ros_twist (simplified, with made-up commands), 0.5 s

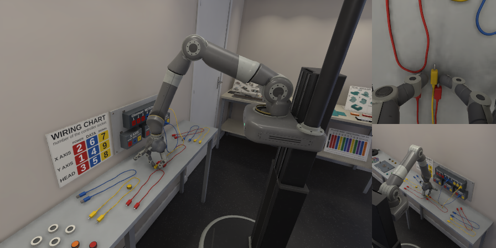R 596 33 844, 0 0 -100, 97 -23 0, 20, tips 0 -22 176, 30 124 157, 0 21 178, -30 124 157. Base. Camera 250 907 1523, 19 -89 -41, -97 -23 6

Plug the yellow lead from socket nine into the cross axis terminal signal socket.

twist: {linear: {x: -0.001, y: 0.000, z: -0.008}, angular: {x: 0.00, y: 0.00, z: 0.00}}
gripper: {position: 0.000}
thumb: {thumb_x: 0.000, thumb_y: 0.009, thumb_z: -0.001}
index: {index_x: 0.000, index_y: 0.000, index_z: 0.000}
middle: {middle_x: 0.000, middle_y: -0.015, middle_z: 0.000}
ring: {ring_x: 0.000, ring_y: 0.000, ring_z: 0.000}
cmd_vel: {linear: {x: 0.000, y: 0.000}, angular: {z: 0.000}}
